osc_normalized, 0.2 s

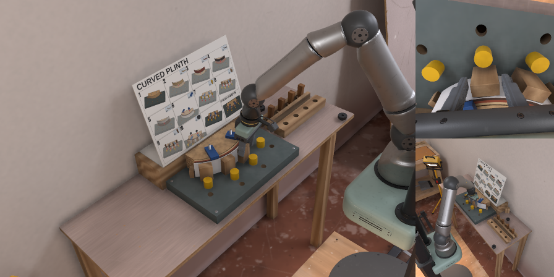R 470 272 944, 14 3 -99, -21 98 0, 53. Base. Camera -337 1166 1958, 58 -52 -63, -71 -70 -7

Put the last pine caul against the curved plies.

[0.009, -0.037, 0.112, 0.001, -0.009, 0.021, 0.04, 0.000, 0.000, 0.000]
